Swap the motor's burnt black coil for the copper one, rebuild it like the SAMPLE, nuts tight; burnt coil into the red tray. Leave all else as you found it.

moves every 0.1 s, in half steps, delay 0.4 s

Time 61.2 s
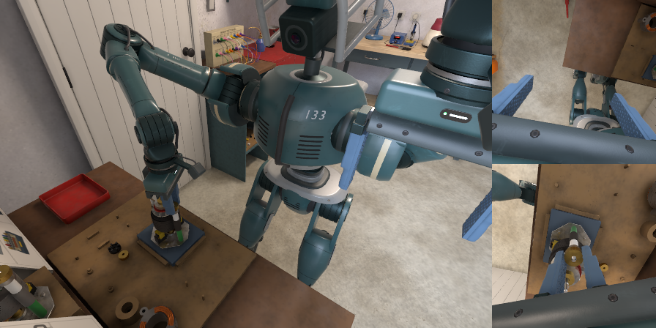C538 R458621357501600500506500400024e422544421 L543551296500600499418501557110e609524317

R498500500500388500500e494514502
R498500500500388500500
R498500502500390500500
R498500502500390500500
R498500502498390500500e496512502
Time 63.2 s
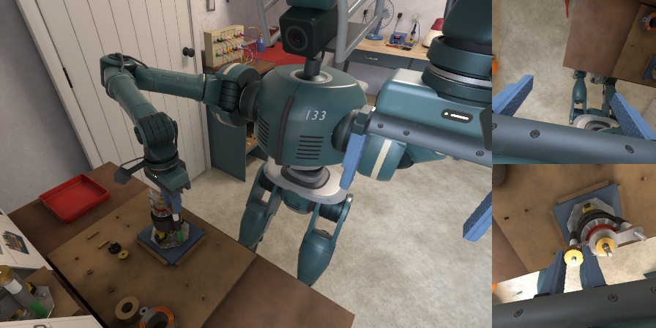C538 R458620357501600501413500549024e417560420 L543551296500600499418501557110e609524317

R502500500500612500500
R502498500500620500500
R500500500500620500500e504486500
R500500500500620500500
R500500500498620500500
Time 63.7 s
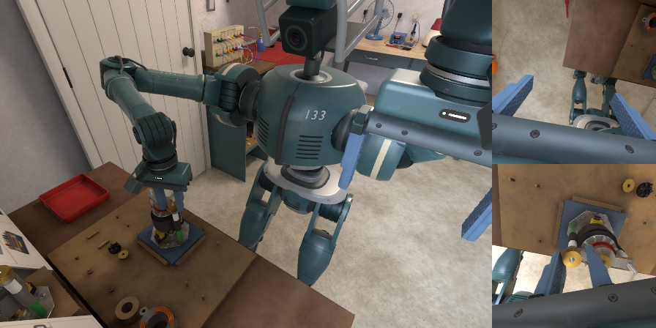C538 R458620357501600501412500548033e417559420 L543551296500600499418501557110e609524317

R500500500498620500500e504484504
R500500500500620500500
R502500500500620498500
R500500500500620498500e506484500
R498500500500620500500
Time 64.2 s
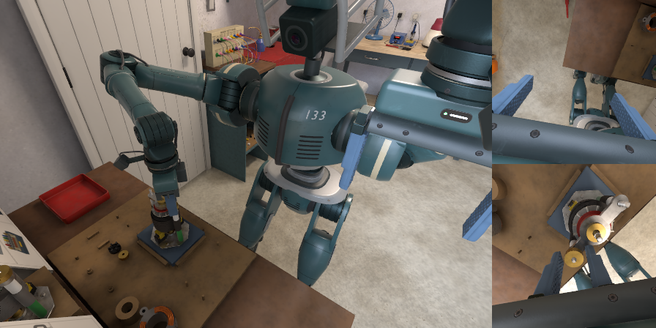C538 R458620357501600500493500600033e418556421 L543551296500600499418501557110e609524317

R500498500500620500500
R502500500500620500500e506484498
R500500500500620500500
R500500500500620500500e508480499
R500500500500620500500
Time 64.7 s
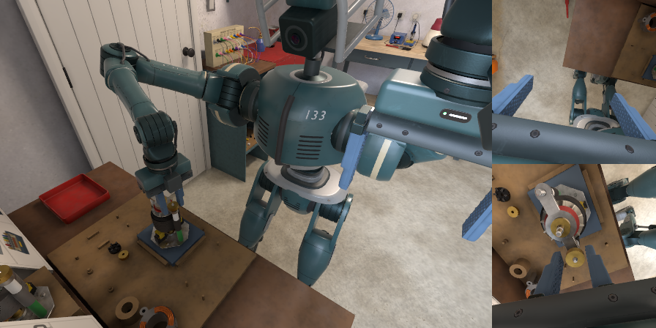C538 R458620357501600500592499540033e419552421 L543551296500600499418501557110e609524317

R500500500500620500500
R500500500500620498500e510480499
R500500500500620498500
R500500500500620500500
R500500500502618500500e512476497
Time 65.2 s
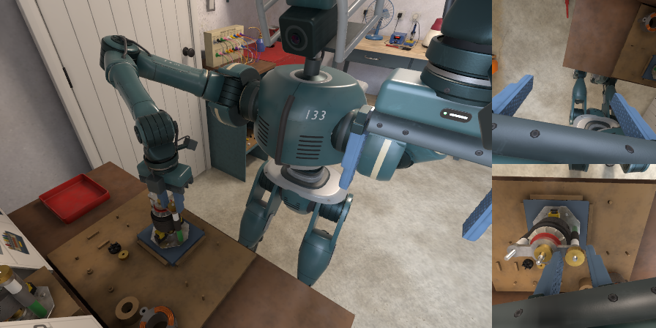C538 R458620357500600500583500444033e421547421 L543551296500600499418501557110e609524317

R502500500500618500500
R502498500500612500481
R500500500500572500500
hold
hold
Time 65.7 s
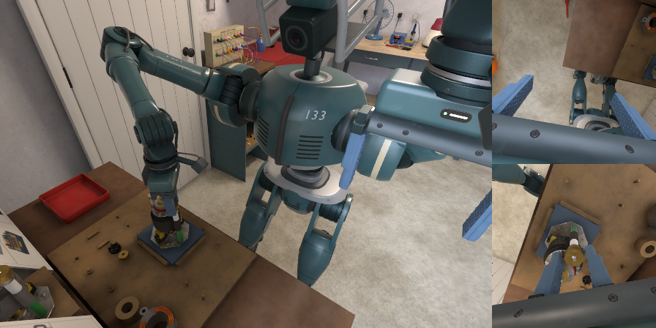C538 R458620357501600501476501403033e424541420 L543551296500600499418501557110e609524317

hold
hold
R500500500500450500500
R500500500500402500500e492516499
R498500500500382500500
R498500500500380500500
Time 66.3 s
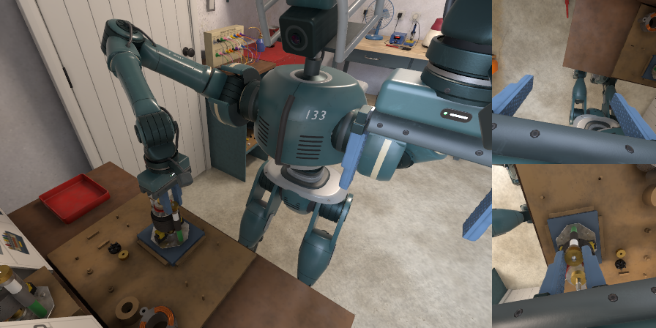C538 R458620357501600500447501415024e425540420 L543551296500600499418501557110e609524317

R498500500500380500500
R498500500500380500500e492518499
R498500500500380502500
R498500500500380502500
R498500500500380500500e492516501
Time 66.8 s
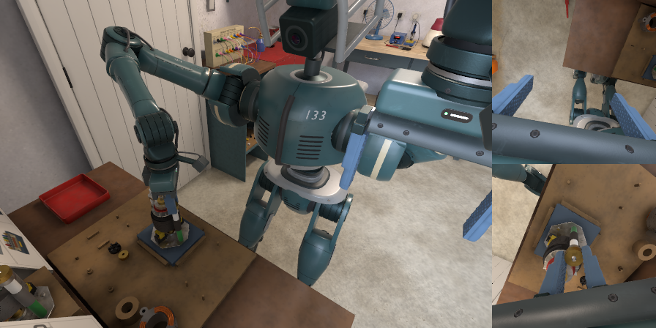C538 R458620357501600501545500410024e422546421 L543551296500600499418501557110e609524317

R498500500498380500500
R498500500498380500500
R498500500500380500500e494514502
R498500500500380500500
R498500500498382500500
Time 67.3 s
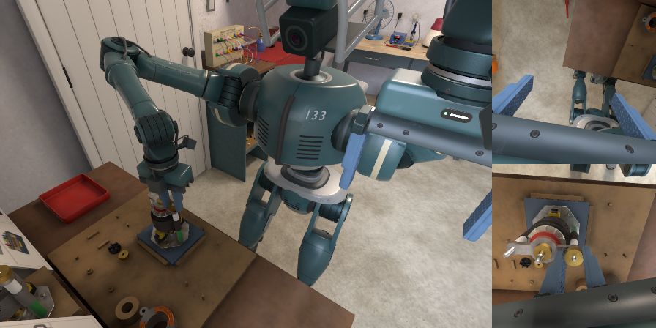C538 R458620357501600501600499501024e419550421 L543551296500600499418501557110e609524317

R498500500498382500500e496514502
R498500500500380500500
R498500500500380502500
R498500500498380500500e498512500
R498500500498380500500
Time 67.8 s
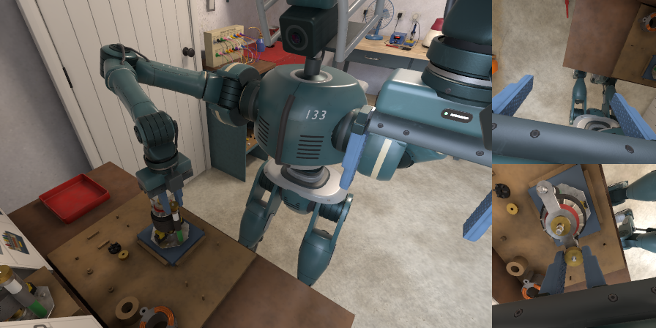C538 R458620357501600501544499590024e418555421 L543551296500600499418501557110e609524317

R496500500498380500500
R496500500498380500500e498510502
R498500500498380500500
R498500500498380500500
R498500500498396500510
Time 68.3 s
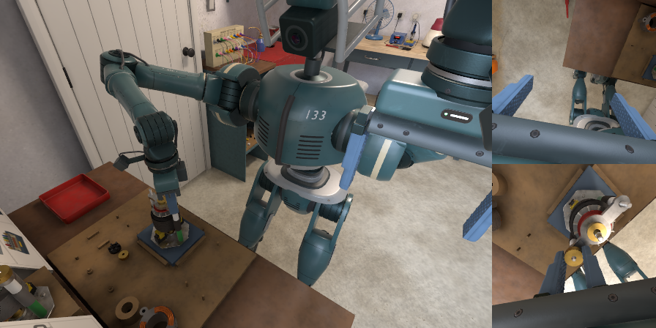C538 R458620357501600501438500579024e417559420 L543551296500600499418501557110e609524317

R498502500498478500508e500500502
R498502500500568500500
R500500500500612500500
R502498498500620500500e502488502
R502500500498620500500
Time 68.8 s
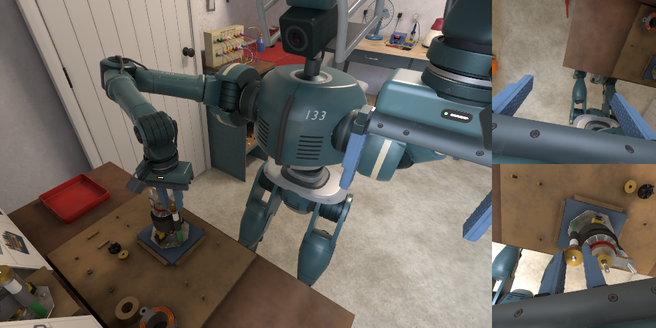C538 R458620357501600501400501509032e416561420 L543551296500600499418501557110e609524317

R500500500500620500500e504482502
R500500500500620498500
R500500500500620500500
R500500500500620500500e504484502
R500500500500620500500
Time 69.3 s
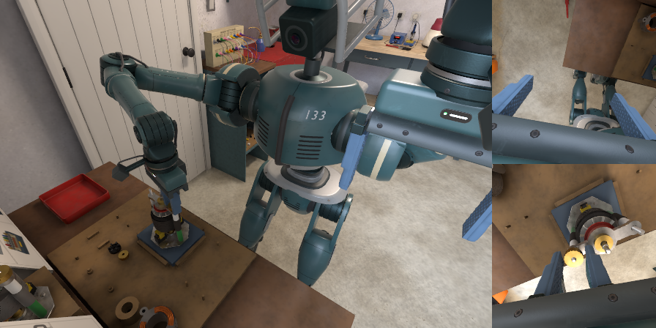C538 R458620357501600500461500592032e417557421 L543551296500600499418501557110e609524317

R500500500500620500500
R500500500500620500500e506484500
R500500500500620500500
R500500500500620500500e506480500
R500500500500620500500
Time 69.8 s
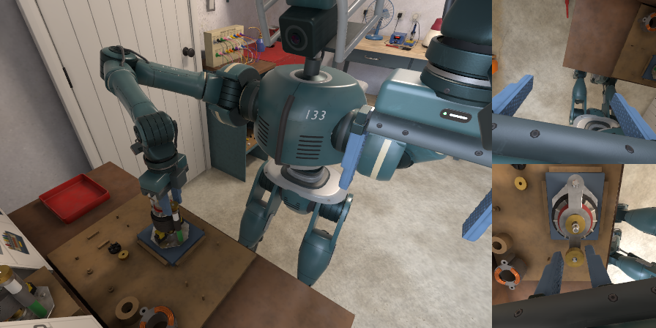C538 R458620357500600501557499582032e418554421 L543551296500600499418501557110e609524317

R500500500500620500500
R500500500500620500500e508482501
R500498500500620500500
R502498500500618500500
R500500500500618500500e510478499
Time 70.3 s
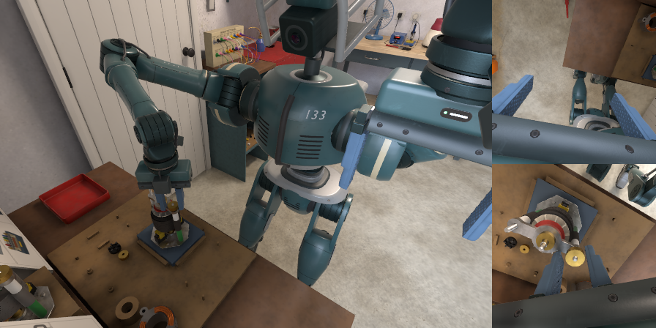C538 R458620357500600501599500485032e420550421 L543551296500600499418501557110e609524317

R500500500500620500500
R500500500500620500500
R502500500500620500500e514476497
R502500500500612500481
R500500500500570500500
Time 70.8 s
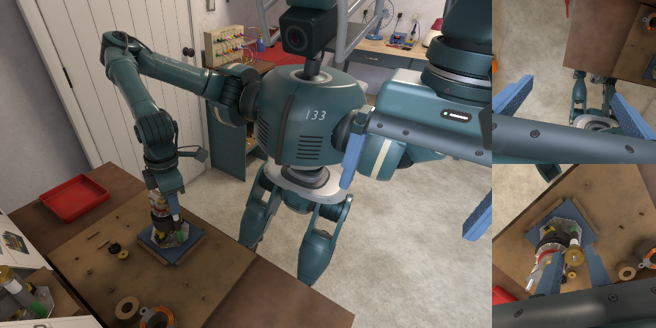C538 R458620357500600501519501402032e422544421 L543551296500600499418501557110e609524317

R500500500500526498500
hold
hold
hold
R500500500500450500500
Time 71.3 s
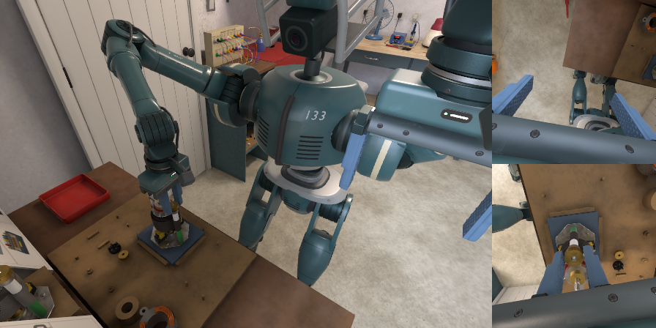C538 R458620357500600501447501415024e425540420 L543551296500600499418501557110e609524317

R498500500500400500500e490516499
R498500500500382500500
R498500500500382502500
R498500500500380502500
R498500500500380500500
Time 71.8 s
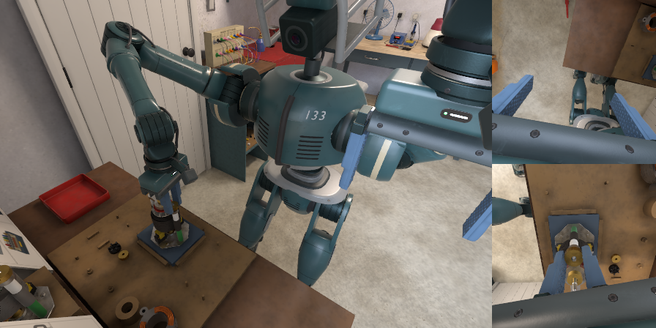C538 R458620357501600501490501401024e424542420 L543551296500600499418501557110e609524317

R498500500500380500500e494516502
R498500500498380502500
R498500500498380500500
R498500500500380500500e492516501
R498500500500380500500
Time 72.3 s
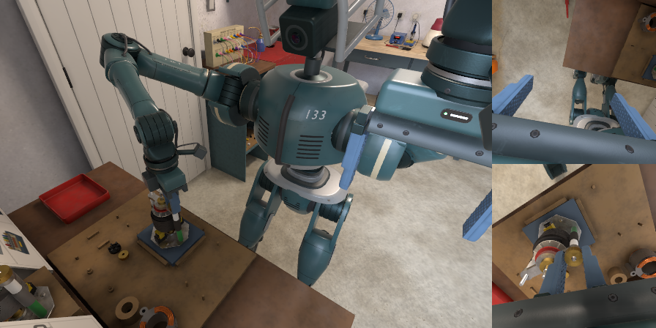C538 R458620357501600501578500438024e421548421 L543551296500600499418501557110e609524317

R498500500498380500500
R498500500498380500500e496514502
R498500500500380500500
R498500500500380502500
R498500500498380500500e496512502
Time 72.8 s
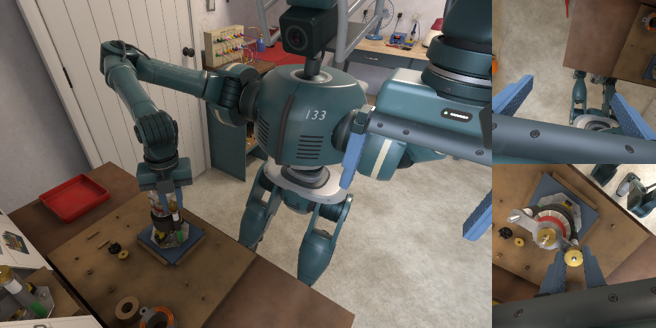C538 R458620357501600500585499553024e419553421 L543551296500600499418501557110e609524317

R498500500500380500500
R498500500498380502500
R498500500498380500500
R498500500500380500500e498508500
R498500500498380500500
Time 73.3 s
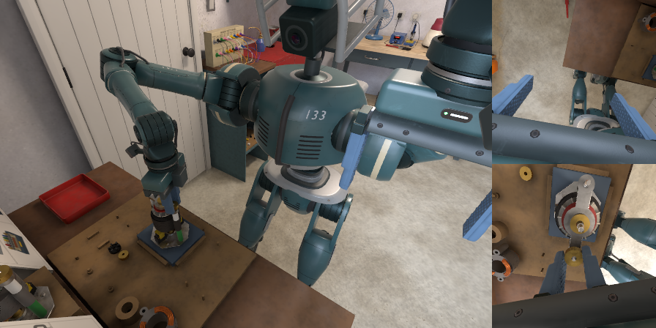C538 R458620357501600501490499599024e418556421 L543551296500600499418501557110e609524317

R498500500498380500500
R498500500498380500500e498510500
R498500500500388502500
R498496500500428502500
R498492500
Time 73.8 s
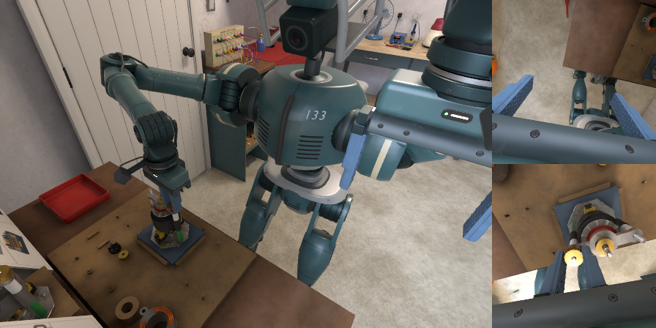C538 R458620357502600500406501534024e417560421 L543551296500600499418501557110e609524317

hold
hold
R498498500
hold
R498494500
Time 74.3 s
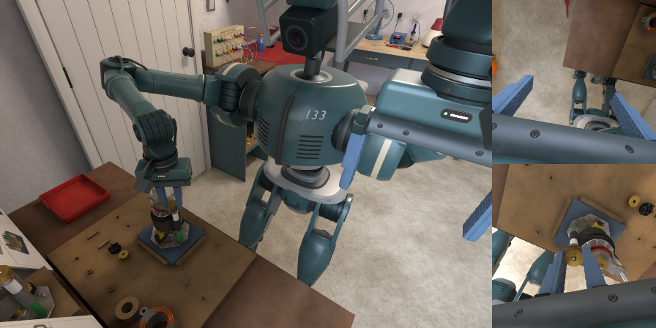C538 R458619357501600500400501492024e416561421 L543551296500600499418501557110e609524317

R498470498500500500500
R498450494500506500500
R495458482500532500500
R496478470500564500500e512476479
R493494457502588500500e512480469
R492498451500600500500e515482463
R492502447500606500500e515484463
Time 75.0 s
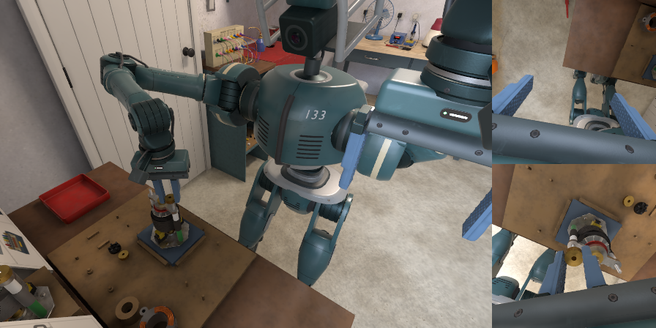C538 R457611355501600500400501501024e417558420 L543551296500600499418501557110e609524317

R490500445498608500500e517484461
R488502441500608500500e519486457
R487506439500608500500e522488454
R488516441500608500500e521494456
R490526447498606500500e521498458
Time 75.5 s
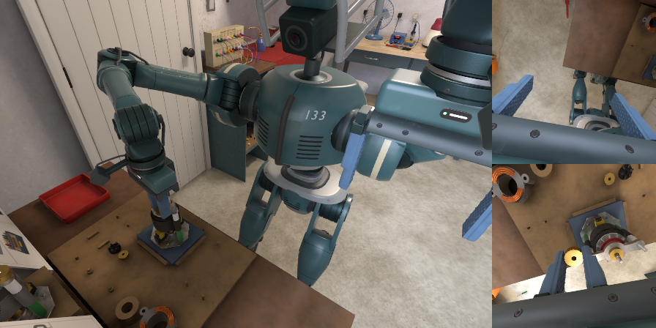C538 R455611341501600500449500586024e421553410 L543551296500600499418501557110e609524317

R493538457500602502500
R494550467500594502500
R496576480498558500500
R497598490498520500500
R500610496
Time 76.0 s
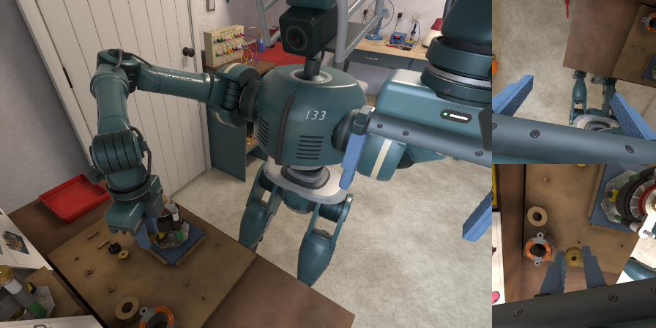C538 R452618327500600501543499590024e427552398 L543551296500600499418501557110e609524317

R502610498e500548480
R500606500500500500500e501546482
R500596500e503546482
R500570500
R500542500
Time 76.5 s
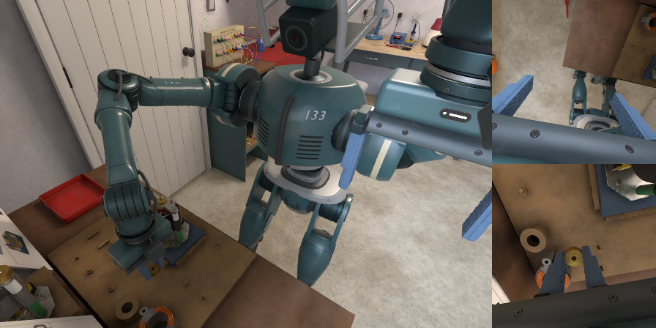C538 R452642325500600500557500582024e427563392 L543551296500600499418501557110e609524317

R500518500
hold
hold
hold
R500500500
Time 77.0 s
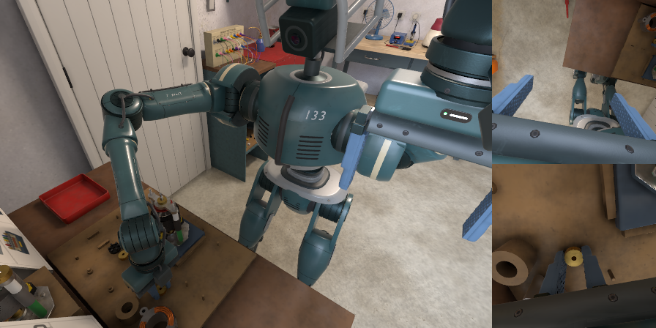C538 R452658325500600500558500582024e428571389 L543551296500600499418501557110e609524317

hold
hold
hold
R500500500500500500515
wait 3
R500490500
R500464500
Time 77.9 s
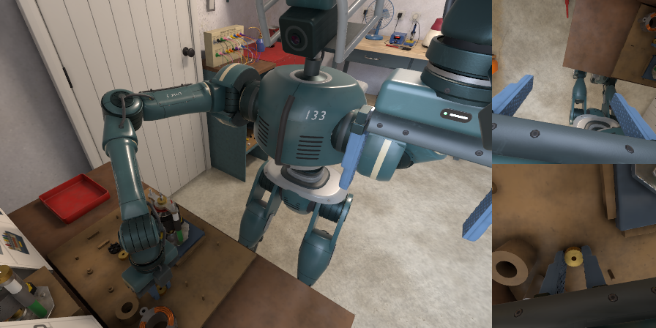C538 R452658324500600500558500582036e428571389 L543551296500600499418501557110e609524317

R498436500500500500517
R498412500
R500398500
R500394498
R500394502
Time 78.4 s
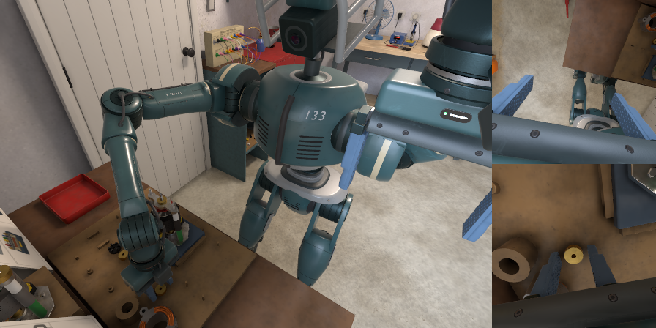C538 R452651324500600500558500582039e427567390 L543551296500600499418501557110e609524317

R499396508e504448520
R498404524e500450532
R496420552e490456553
R494444578e478472575
R495472596e471486588
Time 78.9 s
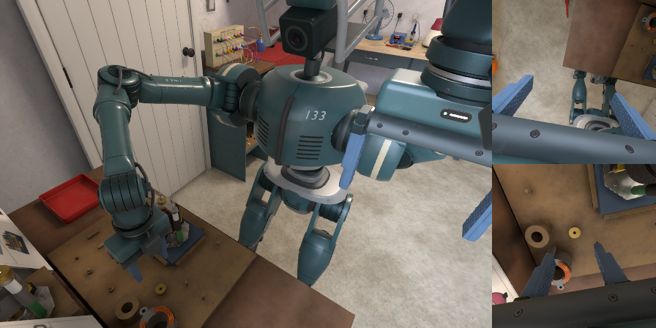C538 R452622325500600500558500582056e428554396 L543551296500600499418501557110e609524317

R494492604
R492502604
R493504596
R496504578
R498504552
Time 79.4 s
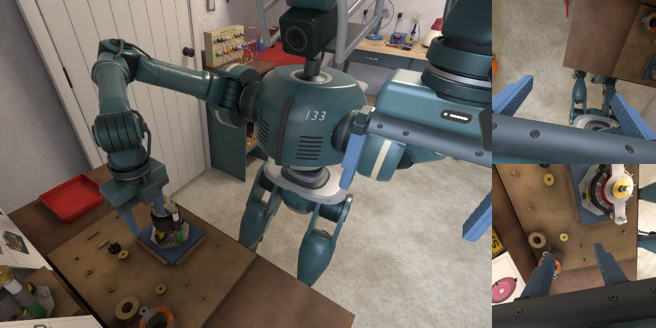C538 R450609346500600500557500582056e422548416 L543551296500600499418501557110e609524317

R498502524
hold
hold
R500530500500502500500
R500558500e494516494
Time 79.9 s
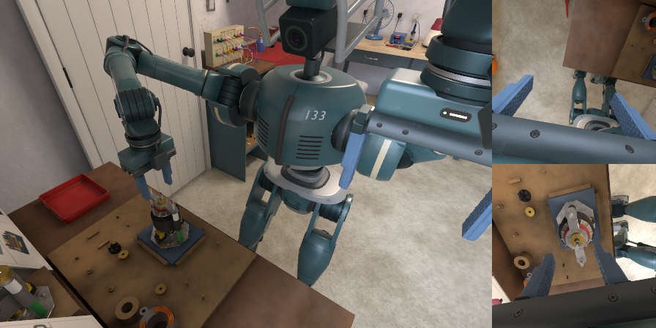C538 R449610363500600500557500582056e418551432 L543551296500600499418501557110e609524317

R500564500e495516492
R502554500
R502532500
hold
hold
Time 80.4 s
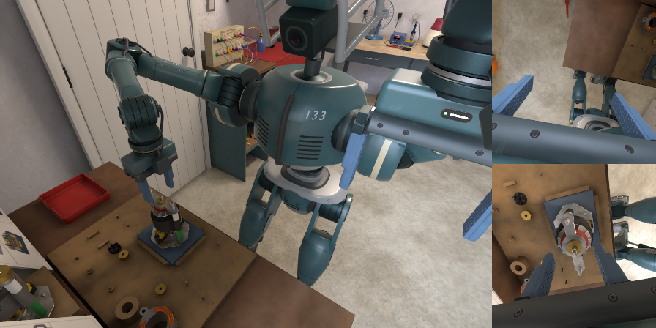C538 R449619364500600500558499581056e417554431 L543551296500600499418501557110e609524317

R500500500500500500473
hold
hold
hold
hold
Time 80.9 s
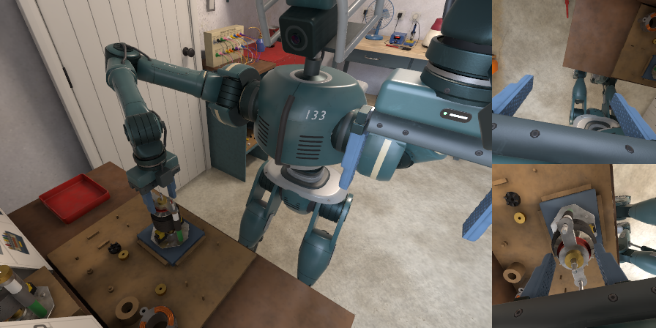C538 R449623364500600500558500581056e417555431 L543551296500600499418501557110e609524317

hold
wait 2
R500472500
R500444500
R500434500
R500442500
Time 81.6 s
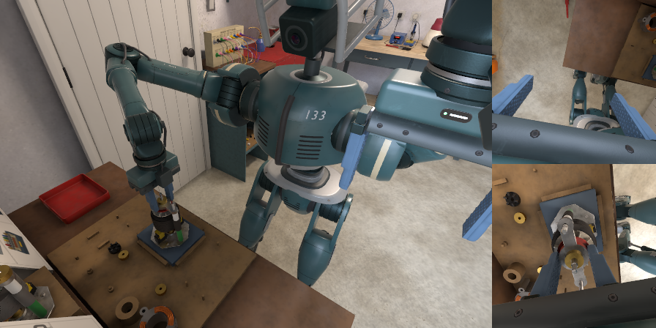C538 R449623364500600500558500581039e417555431 L543551296500600499418501557110e609524317

R500464500
hold
hold
hold
hold
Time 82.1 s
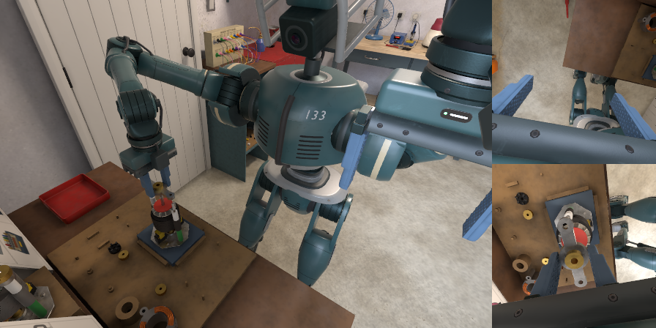C538 R449610364500600500558500581039e418551433 L543551296500600499418501557110e609524317

R527500482e508482473
R555500462
R578500446
R589500439
R593502437e540474401
R591510439e545480405
R578538448498500498500e539500415
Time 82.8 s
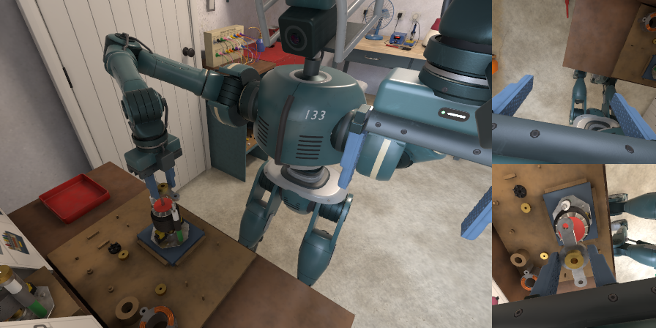C538 R457610358500600501558500581039e421547421 L543551296500600499418501557110e609524317

R559568460e528520426
R532594478e514534445
R511608491e503546460
R500614500e498552468
R498612502
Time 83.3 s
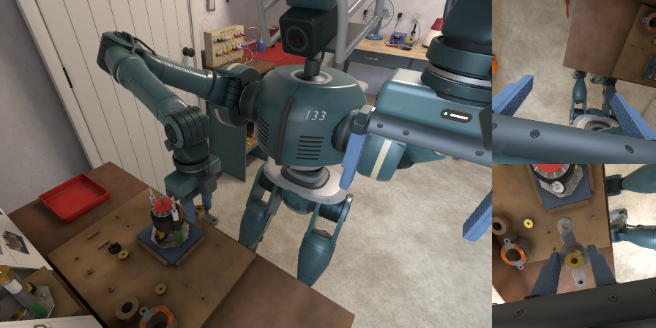C538 R480616343500600500558499581039e432545396 L543551296500600499418501557110e609524317

R500608502
R500598500
R500572500
R500542500
R500518500
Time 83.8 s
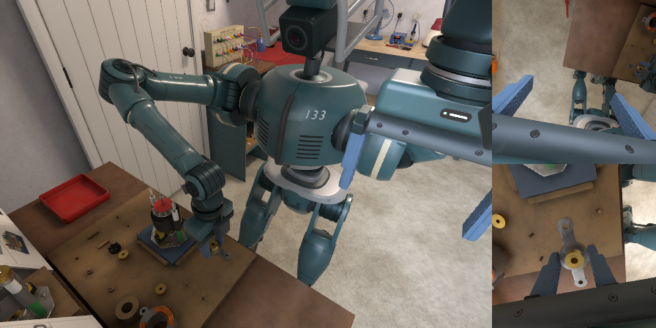C538 R483645341501600500558499581039e432559387 L543551296500600499418501557110e609524317

hold
hold
hold
R500502500500500500516
hold
